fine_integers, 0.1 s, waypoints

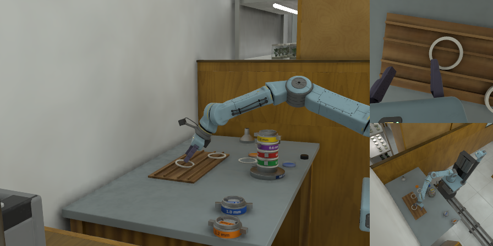R 819 89 73, 57 15 -81, 33 -94 6, 72. Base. Camera 182 1540 505, 40 -90 -19, -91 -40 -2
81931,8917,7301,-28964,-5238,-9564,7200,0,0,0

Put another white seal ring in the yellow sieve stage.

83496,9308,6027,-28899,-5153,-9701,7200,-7,64,-1
